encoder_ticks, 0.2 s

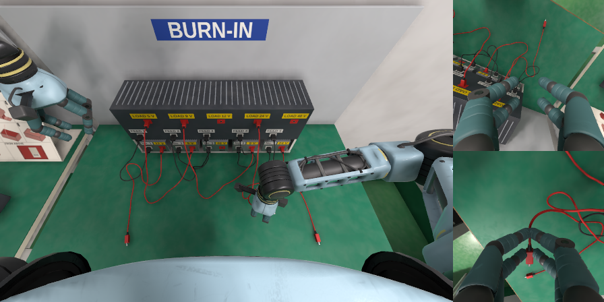R joints 74 43 -108 133 61 -79 116, 273 -111 119, -1 -3 -100, 94 -34 0, 0, tips 19 -2 130, 19 6 131, -19 13 131, -19 -9 130. L joints 110 80 -90 116 102 -106 -28, 389 349 383, 0 0 -100, -42 91 0, 28, tips 18 22 131, 19 -22 131, -19 -22 131, -19 22 131. Torso joints 799. Base. Head 0 57. Camera 123 1 686, 55 0 -84, 0 -100 0
2886,2532,816,3564,2745,1144,3362,0,19,-2,130,19,6,131,-19,13,131,-19,-9,130,3304,2963,1024,3367,3209,837,1731,28,18,22,131,19,-22,131,-19,-22,131,-19,22,131,799,0,0,2048,2047,2692

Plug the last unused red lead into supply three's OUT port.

2938,2399,839,3497,2828,1130,3137,0,19,36,94,19,-43,67,-19,-38,72,-19,39,71,3304,2963,1024,3367,3210,837,1731,29,18,22,131,19,-22,131,-19,-22,131,-19,22,131,799,0,0,2048,2047,2692
